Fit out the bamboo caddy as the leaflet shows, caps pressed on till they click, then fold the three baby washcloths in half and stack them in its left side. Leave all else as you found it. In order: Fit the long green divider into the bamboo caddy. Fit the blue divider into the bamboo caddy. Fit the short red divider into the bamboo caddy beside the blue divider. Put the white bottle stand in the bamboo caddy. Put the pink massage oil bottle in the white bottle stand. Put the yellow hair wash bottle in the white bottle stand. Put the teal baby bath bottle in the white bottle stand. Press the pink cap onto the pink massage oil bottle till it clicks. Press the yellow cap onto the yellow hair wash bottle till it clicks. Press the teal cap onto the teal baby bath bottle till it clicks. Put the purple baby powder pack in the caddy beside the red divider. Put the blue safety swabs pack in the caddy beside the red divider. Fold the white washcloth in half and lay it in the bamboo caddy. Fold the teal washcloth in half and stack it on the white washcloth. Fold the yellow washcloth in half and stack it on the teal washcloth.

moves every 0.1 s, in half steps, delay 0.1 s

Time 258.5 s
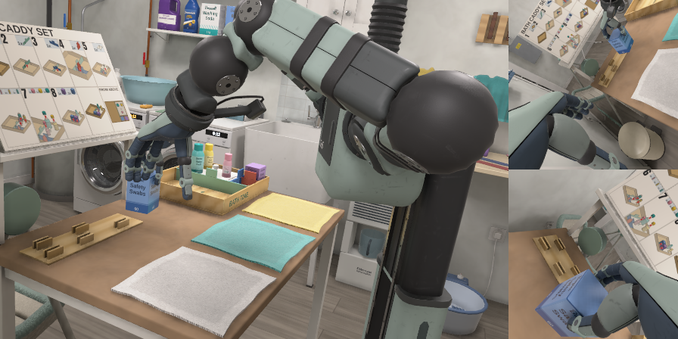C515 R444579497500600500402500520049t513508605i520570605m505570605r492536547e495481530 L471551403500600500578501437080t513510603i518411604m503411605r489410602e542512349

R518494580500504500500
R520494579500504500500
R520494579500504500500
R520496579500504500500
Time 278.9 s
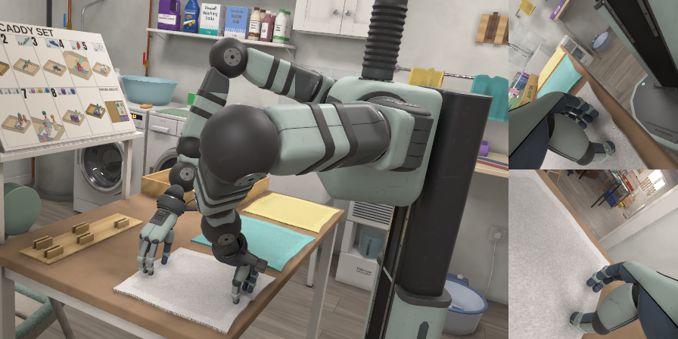C515 R459619470500600500458499409037t513517604i519566605m505566604r492534553e484507512 L505619450501600500458500409036t513480603i517433605m503431605r490432602e498528374

Rt500509497m500494499 L499504497t501493499i500509499m500507500
Rt499493502i500500501m500502501r500500501 Lt499507502i500501500m500502500r500501500
Rt499482504i501506501m500508502r500500503 Lt499517504i500495501m500497501r500496500
Rt499481503i501508501m500509502r500500504 Lt499519503i500493501m500497501r500495500
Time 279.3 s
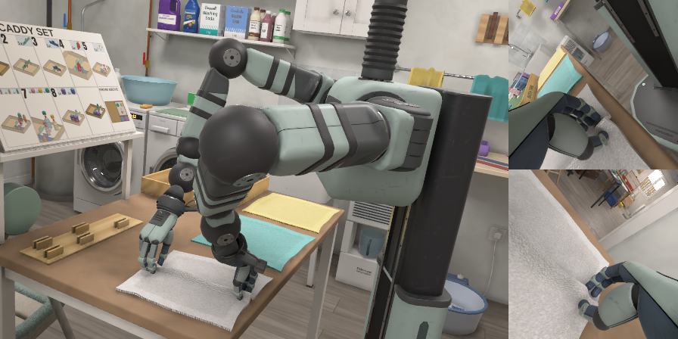C515 R459619470500600499458499409019t514528602i519560605m505559603r492534552e484507512 L505619450501600501458501409022t513472602i518439605m503435605r490437602e498528375

Rt499483502i501508501m500509502 Lt499517502i500493501m500497501
Rt499485501i501508501m500508502r500500501 Lt499515501i500493501m500497501
Rt499487501i501508501m500507502 Lt500514500i500492500m500497500
Rt499489500i501508500m500507501 Lt500512500m500496500
